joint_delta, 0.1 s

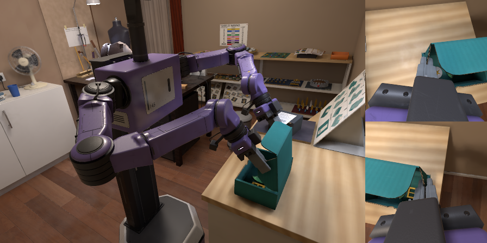R joints 77 48 102 113 -104 -83 75, 581 -122 154, 61 15 -78, 29 -96 4, 6. L joints 100 43 75 110 -102 -67 76, 589 98 156, 61 -18 -77, -34 -94 -5, 2. Torso joints 720. Base. Camera 678 -673 573, -50 75 -44, 85 53 -7

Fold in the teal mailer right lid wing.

R494462478523429406725494 L499456482525429405747498 B500500500
